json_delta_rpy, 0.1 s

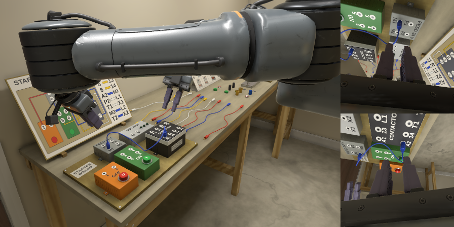R 449 14 1003, 0 53 -85, -94 -30 -18, 22. L 583 234 990, -2 -50 -86, 100 1 -3, 18. Base. Camera -19 642 1353, 54 -72 -43, -80 -60 0

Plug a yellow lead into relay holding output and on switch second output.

{"right": {"position": {"x": 8.7, "y": -8.6, "z": 5.1}, "rotation": {"roll": 0.5, "pitch": -5.0, "yaw": 7.5}}, "left": {"position": {"x": -1.6, "y": -1.5, "z": 21.9}, "rotation": {"roll": -0.1, "pitch": 0.1, "yaw": -0.2}, "grip": 0.61}}
